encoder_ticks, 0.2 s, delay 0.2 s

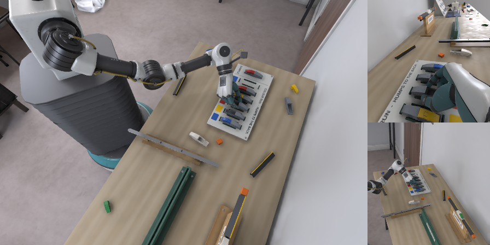R joints 51 3 51 -53 -99 147, 600 -427 37, 41 -54 -74, -78 -62 1, 8, tips 15 32 124, 15 65 125, 7 44 63, -10 42 56, -22 42 51. Torso joints 241. Base. Camera 222 -798 825, 14 43 -89, 92 -38 -4
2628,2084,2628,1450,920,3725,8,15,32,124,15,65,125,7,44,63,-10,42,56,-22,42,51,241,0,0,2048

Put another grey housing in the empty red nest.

2620,2084,2606,1432,951,3766,0,16,42,121,17,55,123,7,44,62,-10,42,56,-22,42,51,241,0,0,2048
